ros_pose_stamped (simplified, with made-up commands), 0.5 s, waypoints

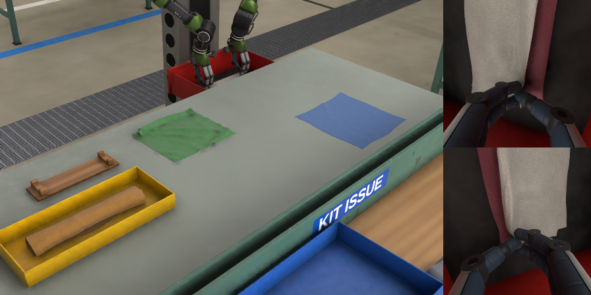R 144 -156 698, 31 -1 -95, 95 -1 31, 0, tips 0 -4 144, 12 4 146, -12 5 145. L 147 62 697, 32 1 -95, -95 1 -32, 0, tips 0 5 144, 12 -3 146, -12 -3 146. Base. Camera 1651 -1557 1724, -59 59 -54, 70 72 2
right_pose: {position: {x: 0.1442, y: -0.1556, z: 0.6983}, orientation: {x: 0.702, y: 0.695, z: 0.110, w: 0.113}}
right_gripper: {position: 0.0000}
right_thumb: {thumb_x: 0.0000, thumb_y: -0.0041, thumb_z: 0.1445}
right_index: {index_x: 0.0115, index_y: 0.0045, index_z: 0.1460}
right_middle: {middle_x: -0.0115, middle_y: 0.0046, middle_z: 0.1453}
left_pose: {position: {x: 0.1468, y: 0.0622, z: 0.6975}, orientation: {x: -0.694, y: 0.702, z: -0.110, w: 0.116}}
left_gripper: {position: 0.0000}
left_thumb: {thumb_x: 0.0000, thumb_y: 0.0052, thumb_z: 0.1445}
left_index: {index_x: 0.0115, index_y: -0.0025, index_z: 0.1461}
left_middle: {middle_x: -0.0115, middle_y: -0.0031, middle_z: 0.1458}
base: {forward: 0.0000, left: 0.0000, turn_left: 0.000}

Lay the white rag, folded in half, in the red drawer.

right_pose: {position: {x: 0.1382, y: -0.1559, z: 0.6953}, orientation: {x: 0.701, y: 0.696, z: 0.108, w: 0.112}}
right_thumb: {thumb_x: 0.0000, thumb_y: 0.0134, thumb_z: 0.1320}
right_index: {index_x: 0.0115, index_y: -0.0090, index_z: 0.1375}
right_middle: {middle_x: -0.0115, middle_y: -0.0074, middle_z: 0.1378}
left_pose: {position: {x: 0.1401, y: 0.0624, z: 0.6944}, orientation: {x: -0.695, y: 0.702, z: -0.109, w: 0.111}}
left_thumb: {thumb_x: 0.0000, thumb_y: -0.0128, thumb_z: 0.1320}
left_index: {index_x: 0.0115, index_y: 0.0104, index_z: 0.1371}
left_middle: {middle_x: -0.0115, middle_y: 0.0094, middle_z: 0.1373}
base: {forward: 0.0001, left: 0.0002, turn_left: 0.000}
